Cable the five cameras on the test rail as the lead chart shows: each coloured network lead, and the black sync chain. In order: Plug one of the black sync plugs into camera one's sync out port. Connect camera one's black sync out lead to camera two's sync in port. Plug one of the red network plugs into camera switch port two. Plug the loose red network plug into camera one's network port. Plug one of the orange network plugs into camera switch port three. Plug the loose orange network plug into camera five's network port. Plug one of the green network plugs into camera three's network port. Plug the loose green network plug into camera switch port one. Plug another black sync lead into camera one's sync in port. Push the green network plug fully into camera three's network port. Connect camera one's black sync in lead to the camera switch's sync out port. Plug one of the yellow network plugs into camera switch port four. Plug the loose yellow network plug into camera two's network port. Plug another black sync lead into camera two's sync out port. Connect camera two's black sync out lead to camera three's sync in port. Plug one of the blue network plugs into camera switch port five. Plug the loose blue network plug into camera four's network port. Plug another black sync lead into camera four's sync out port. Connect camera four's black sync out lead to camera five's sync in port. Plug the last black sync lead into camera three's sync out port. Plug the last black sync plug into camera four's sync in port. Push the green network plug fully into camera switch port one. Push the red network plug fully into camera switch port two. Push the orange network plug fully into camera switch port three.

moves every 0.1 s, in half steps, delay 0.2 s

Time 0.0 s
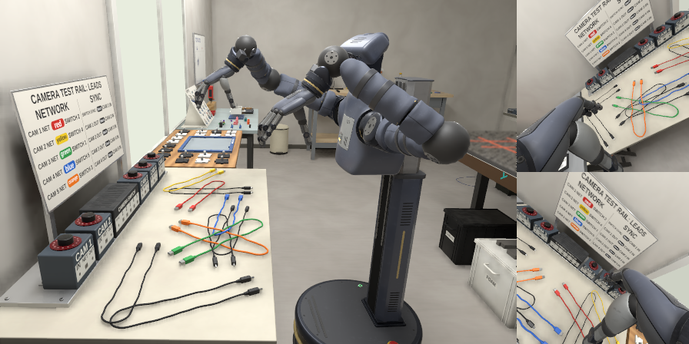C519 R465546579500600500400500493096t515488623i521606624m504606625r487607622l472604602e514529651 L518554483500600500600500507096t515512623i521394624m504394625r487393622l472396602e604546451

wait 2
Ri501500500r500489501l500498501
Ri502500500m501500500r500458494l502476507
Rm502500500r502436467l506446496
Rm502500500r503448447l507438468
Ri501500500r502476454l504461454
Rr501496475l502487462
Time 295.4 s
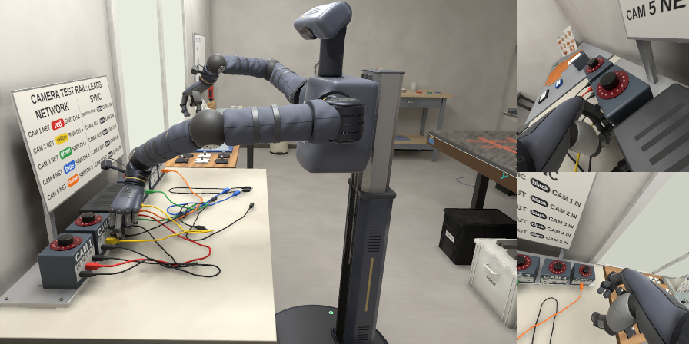C519 R437561621497600494414500552034t515523624i524571625m507571625r490540566l479539560e516520670 L406623488492599494510507599007t516462623i523439624m506442624r490457556l478458551e472545472

hold
Lt501475488i499513495
L494500501
hold
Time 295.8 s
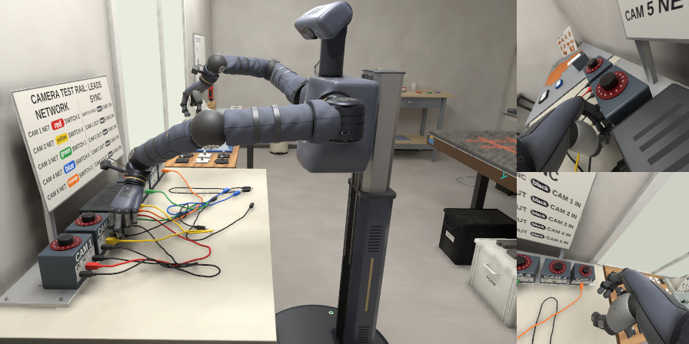C519 R437560621497600494414500552034t515523624i524571625m507571625r490540566l479539560e516520670 L406623488493600493511507599007t516462623i523439625m506442624r490457556l478458551e472545473

R498500501 L492500502501500502500t502471485i498515494m500515492
L488500502501496502500t502470484m500516492
L483500502501494502500
L480502502500492500500t503469484
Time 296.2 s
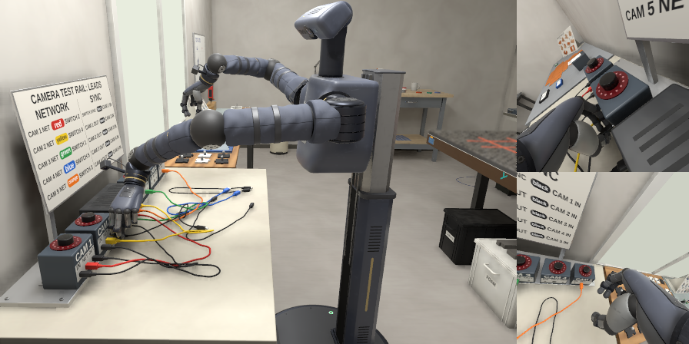C519 R438560621497600494414500552034t515523624i524571625m507571625r490540566l479539560e516520670 L406623488492599493510507599006t515462623i524440624m506442624r490457556l478458551e472545473

R495502498 L480504502500492500500
L481504503501492502500
L480504504501494502500t506468483
R494504501 L478504505
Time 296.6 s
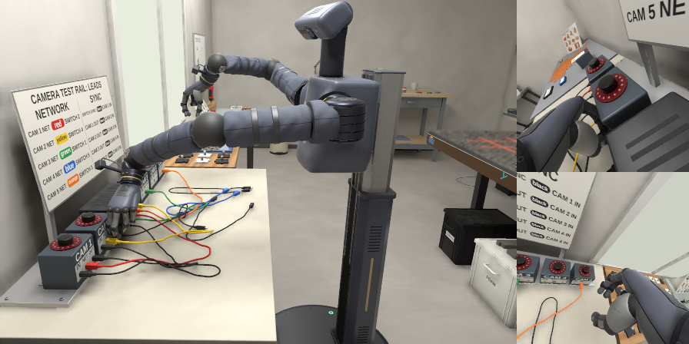C519 R438560621496600494414500552034t515523624i524571625m507571625r490540566l479539560e516520670 L404622489493599492503508600006t513462623i524441624m510441624r490457556l478458551e471547477

L478504505503500501500t508469484i497514494m495516492
R496504500 L480504504503500501500
hold
hold
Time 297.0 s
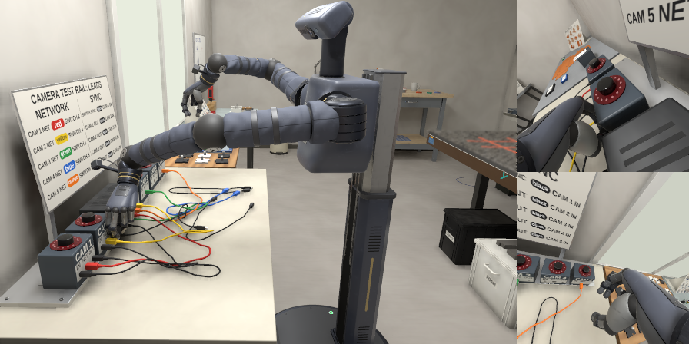C519 R438560621496600494414500552034t515523624i524571625m507571625r490540566l479539560e516520670 L403622489493599493499507600006t511462622i522441624m507441625r490457556l478458551e471549481

hold
L497504499t505481492i500509497m501510495
L507502496t501497499i500502499m500502499
L509498495t500501500i500499500m500499500
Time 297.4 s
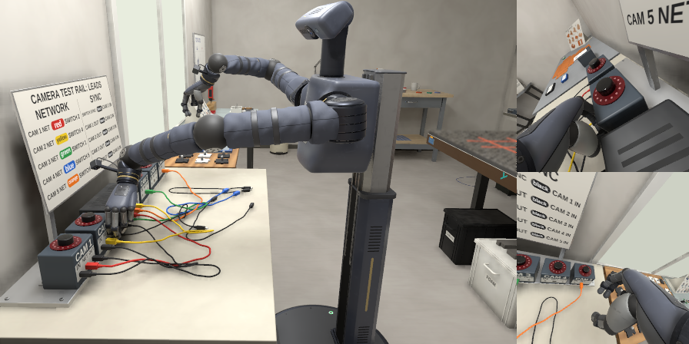C519 R438560621496600494414500552034t515523624i524571625m507571625r490540566l479539560e516520670 L402622489493599492499507600006t510462622i521441624m504441625r490457556l478458551e471550482

L507490496t499502500i499497500m499497500
R502498499 L508478498t499502500i500496500m499496500
L511464499t500507500i500493500m500494500r500501501l500501501
L520454498t502512501i501491501m501492501r500503503
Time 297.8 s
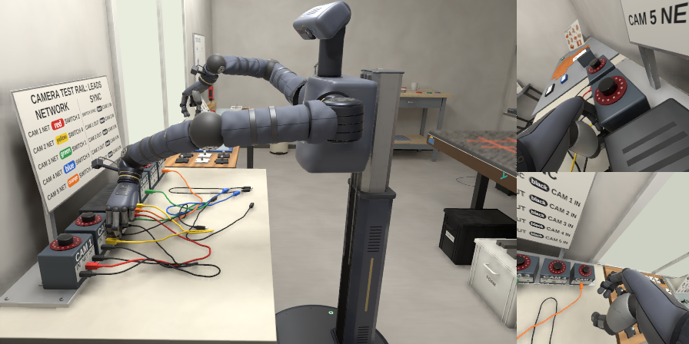C519 R437561622497600494415500552034t515523624i524571625m507571625r490540566l479539560e516520670 L403621489493600493500507600012t511465623i521438624m504439625r490457556l478458551e471547478

R499500498 L535446497t503511501i502494501m502493501r500502506l501502505
L554438487500508500500t503507501l501501503
L569434472502516499500i501499500m502498500r500500503l501501506
L566434453502524499500t502501501m501499500r500500502
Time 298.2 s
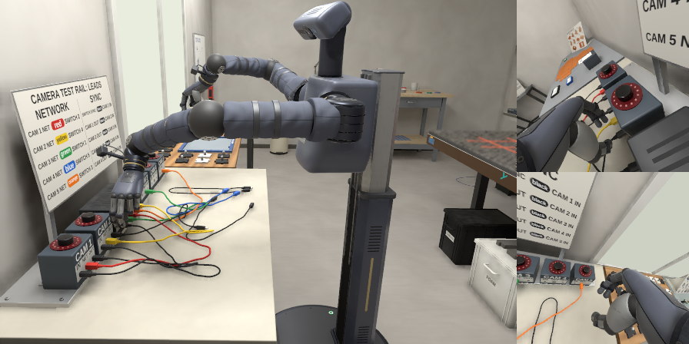C519 R437561621497600494414500552034t515523624i524571625m507571625r490540566l479539560e516520670 L409611488493599493501507600031t513476624i523430625m505430625r490460560l478460554e472539471

L556436443502532499500r500500502l500501504
L548438438504536498500t501500500r500500502l500500502
L546440439504538498500r500500502
L545440440503540496500r500500502
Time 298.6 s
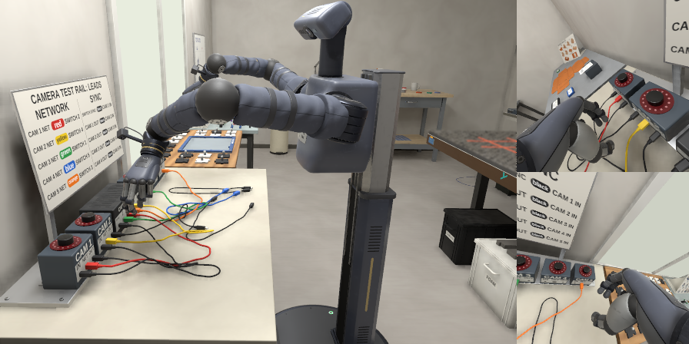C519 R437560621497600494414500552034t515523624i524571625m507571625r490540566l479539560e516520670 L423597478491600496521506598034t515478625i523429625m506429625r490460563l478461559e479525450

L544440442503542496500r500500502
L543440441504540498500
L543440441502540499500
L545440440502538499500
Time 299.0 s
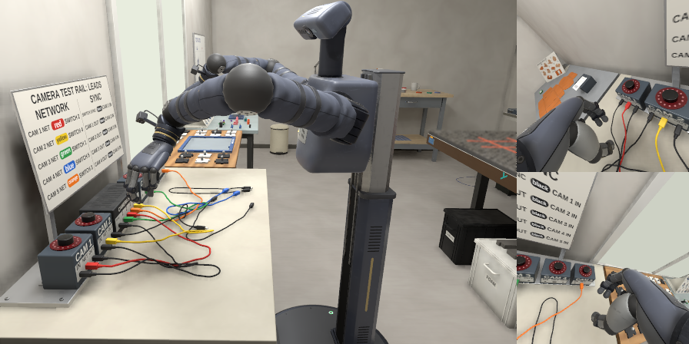C519 R437561621497600494414500552034t515523624i524571625m507571625r490540566l479539560e516520670 L432584466492600501549503587034t515478624i523429625m506429625r490460566l478461559e496517429

L545438440503536496500
L545440440503532496500
L542442443501526497500
L539448450500516500500
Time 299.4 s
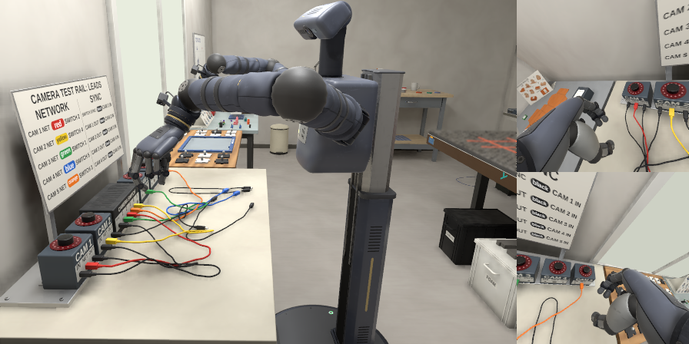C519 R437561621497600494414500552034t515523624i524571625m507571625r490540566l479539560e516520670 L442570453494600505571501570034t515478624i523429625m506429625r490460566l478461559e518517412

L532456458
L518474474
hold
hold
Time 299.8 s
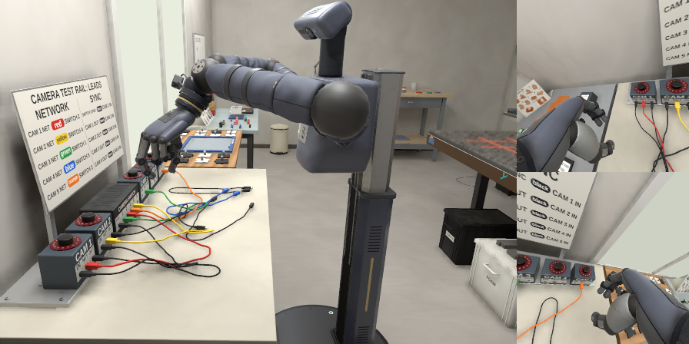C519 R437560621497600494414500552034t515523624i524571625m507571625r490540566l479539560e516520670 L450560443495600506578501563034t515478624i523429625m506429625r490460566l478461559e534522405

hold
hold
hold
B500500504
B500500517
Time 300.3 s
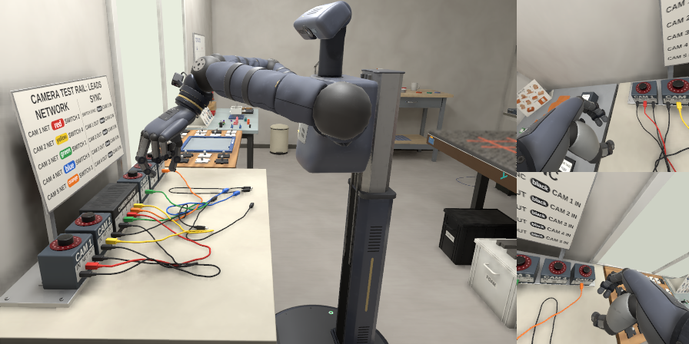C519 R437561621497600494414500552034t515523624i524571625m507571625r490540566l479539560e516520670 L450560442495600505578500563034t515478624i523429625m506429625r490460566l478461559e534523405

B500500535
R500498496 L503500496 B500500551
L503502494 B500500561
R500498496 B500500563
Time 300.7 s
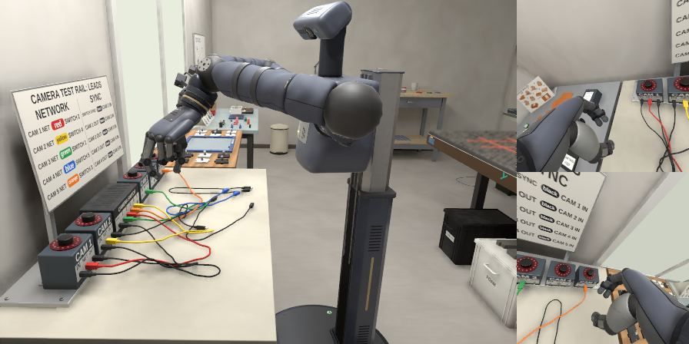C519 R433561615497600494412500548034t515523624i524571625m507571625r490540566l479539560e510520667 L454560437495600505575501567034t515478624i523429625m506429625r490460566l478461559e541523403

L502500499 B500500558
B500500547
B500500532
B500500514
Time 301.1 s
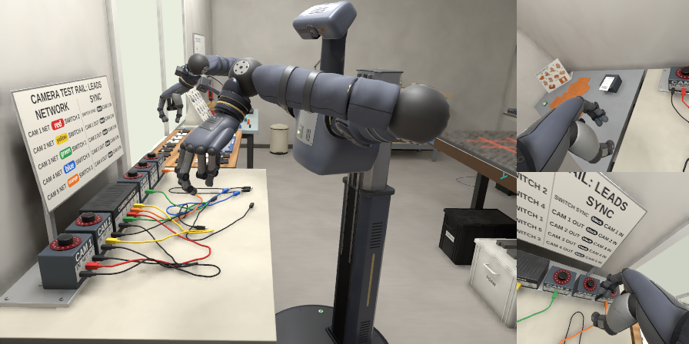C519 R422560589498600494405500531034t515523624i524571625m507571625r490540566l479539560e488520655 L475560417494600504561500579034t515478624i523429625m506429625r490460566l478461559e567523401

R500502504 L497498504
hold
hold
hold
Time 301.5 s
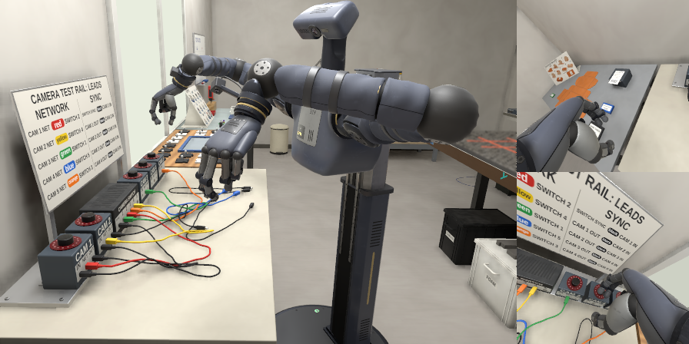C519 R419560580498600494403500525034t515523624i524571625m507571625r490540566l479539560e481520650 L483560413494600504557500582034t515478624i523429625m506429625r490460566l478461559e575523401

R502498499
hold
hold
hold
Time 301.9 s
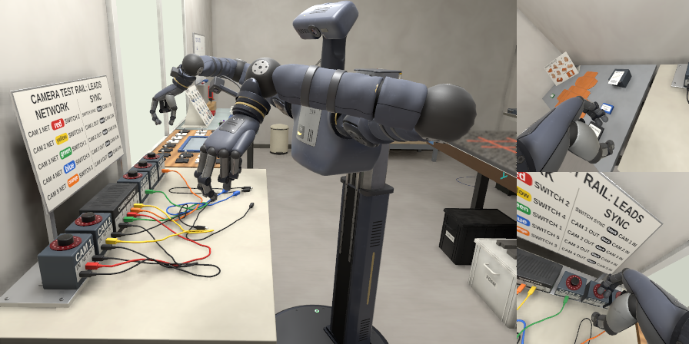C519 R419561581498600494403500525034t515523624i524571625m507571625r490540566l479539560e482520650 L482560413494600504557500582034t515478624i523429625m506429625r490460566l478461559e574523401

R512516480500496500500
R525534457500492500500
R534548441500480500500
R537552434500466500500
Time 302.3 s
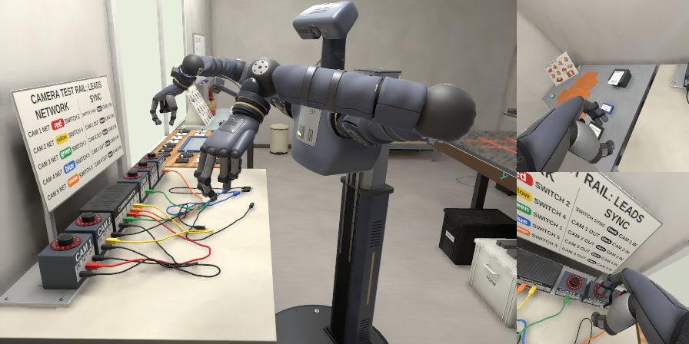C519 R420562580499600494403500524034t515523624i524571625m507571625r490540566l479539560e481520650 L482560413494600504557501582034t515478624i523429625m506429625r490460566l478461559e574523401

R537552434500458500500
R536552435498454501500e486500487
R537552437498452501500e486502487
R537548437500452500500
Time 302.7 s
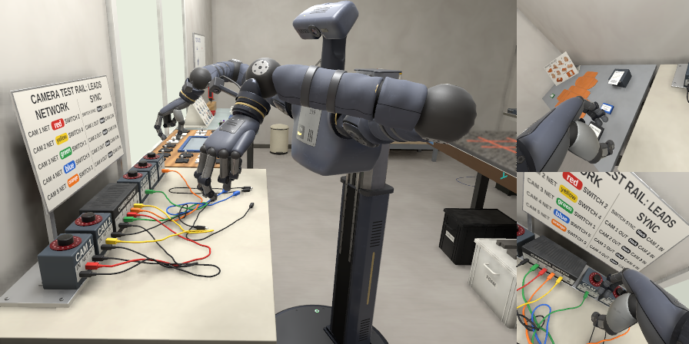C519 R429574565500600494400500498034t515523624i524571625m507571625r490540566l479539560e476521646 L482560413494600504557500582034t515478624i523429625m506429625r490460566l478461559e574523401

R536548440499450498500
R532548442497450499500
R532548442498450501500
R532546442498448501500
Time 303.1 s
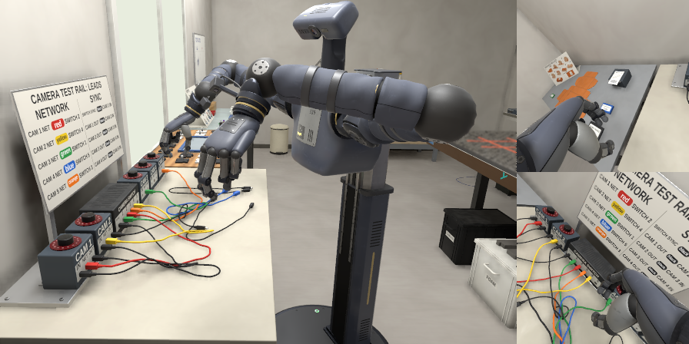C519 R437585551503600494407501463034t515523624i524571625m507571625r490540566l479539560e472522642 L482560413494600504557500582034t515478624i523429625m506429625r490460566l478461559e574523401

R532546442499448498500
R531548440499450498500e467504459
R533548439498450501500e464502451
R535550438498452501500
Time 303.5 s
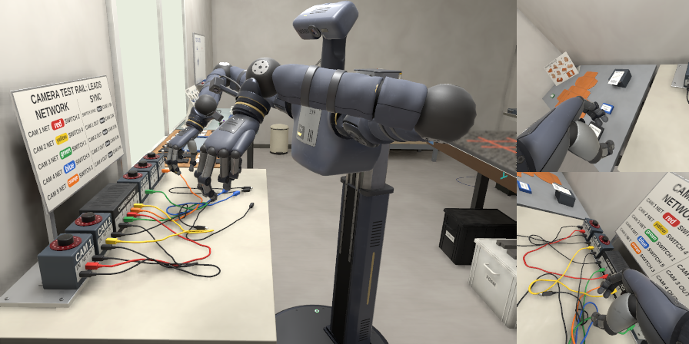C519 R443594540505600495425501434034t515523624i524571625m507571625r490540566l479539560e467524637 L482560413494600504557501582034t515478624i523429625m506429625r490460566l478461559e574523401

R537552437498454501500
R535554438500456500500
R528558446500462500500
R521560459497468499500
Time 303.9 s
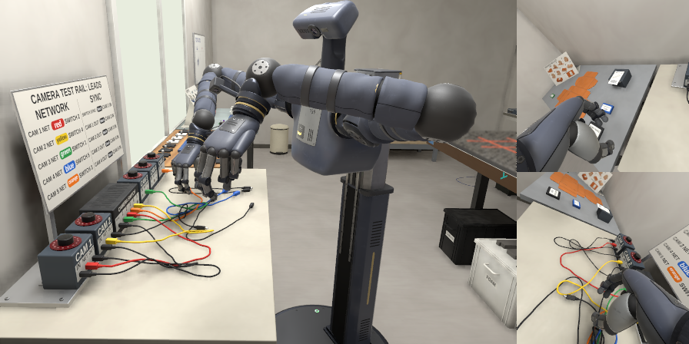C519 R451605527506600497453500412034t515523624i524571625m507571625r490540566l479539560e459525624 L482560413494600504557501582034t515478624i523429625m506429625r490460566l478461559e574523401

R513560477497480499500
R503554494
R501542502500498500500
R499528503
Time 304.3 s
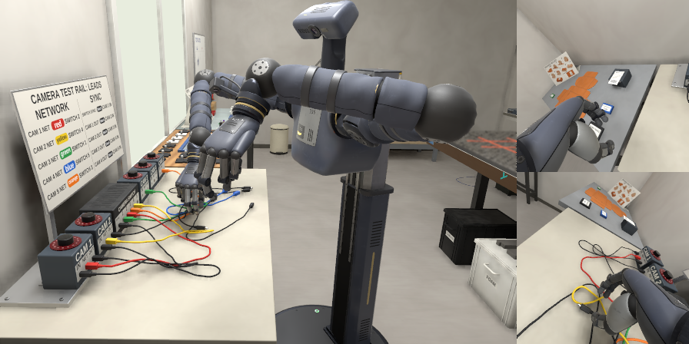C519 R456617518507600498475500403034t515523624i524571625m507571625r490540566l479539560e453530612 L482560413494600504557500582034t515478624i523429625m506429625r490460566l478461559e574523401

R498514501
hold
R500500500
hold
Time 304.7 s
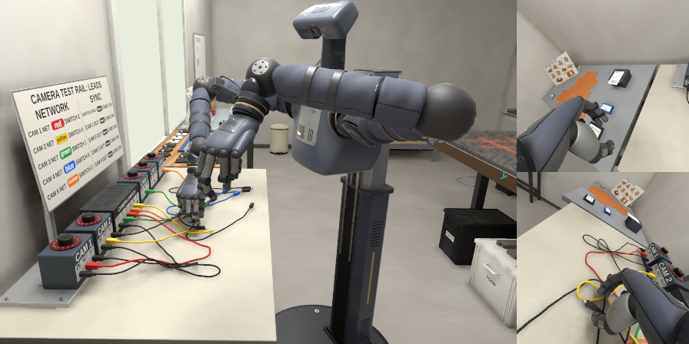C519 R456624518507600498476500403034t515523624i524571625m507571625r490540566l479539560e452535611 L482560413494600504557500582034t515478624i523429625m506429625r490460566l478461559e574523401

Rt500504500i500496500m500497500
R501508502500502500500t500505500m500496500
R502518504i500495500
R502522504500502500500t500504500i500496500m500496500
R501522502t500503499i500498500m500499500
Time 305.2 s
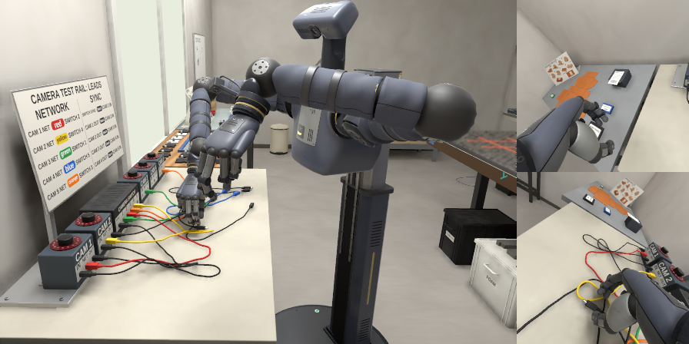C519 R456625518507600498475500403028t515525624i524568625m507569625r490540566l479539560e452536611 L482560413494600504557500582034t515478624i523429625m506429625r490460566l478461559e574523401

R500520500t501513496i499494498m499494498r500500498l500500498
R500516500t500503500i500498500m500499500r499500500l501500500
R500512500t501509498i499495499m500495499r500500498l500500499
R500510500t501509498i500495499m500495499r500500497l500500497
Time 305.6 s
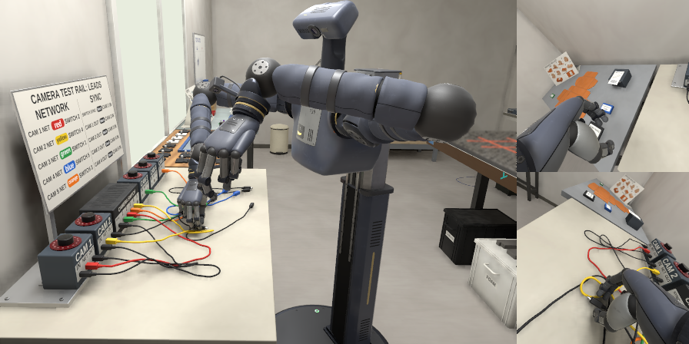C519 R456629518507600498475500403019t515531623i523564625m506565624r490540565l479539559e452541612 L482560413494600504557500582034t515478624i523429625m506429625r490460566l478461559e574523401

R501508502t501505498i500497499m500497499l501500497e499502498
Rt500502500i500499500m500499500r500500497e499500498
Ri500499500r500500497l501501498
Rt500501500
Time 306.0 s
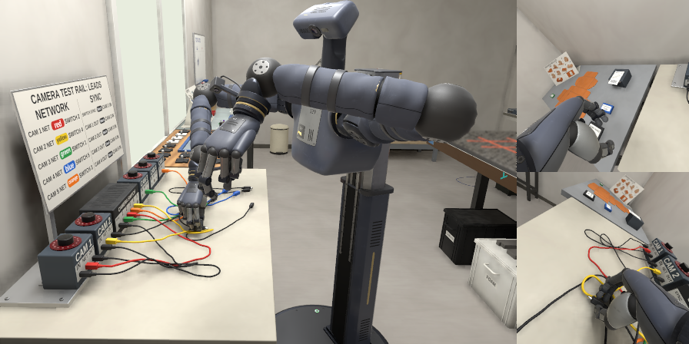C519 R456631518507600498475500403011t516535623i523561624m506562624r490540562l479539556e452542611 L483560413494600504557501582034t515478624i523429625m506429625r490460566l478461559e574523401

Rt500501500m500500501r500501498l500501498
Rt500499500i500500501
Rt500504499i500498500m500498500r500501501l500500501
Rr500500502
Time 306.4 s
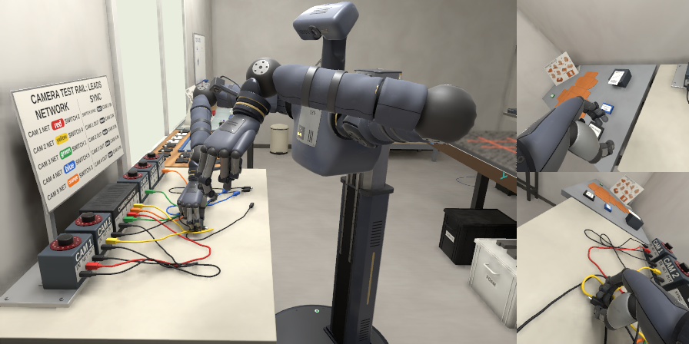C519 R456631518507600498475500403012t515534623i523561624m506562624r490540560l479540554e452541611 L483560413494600504557501582034t515478624i523429625m506429625r490460566l478461559e574523401

Rl500499502
Rr500500502l500499502
hold
hold
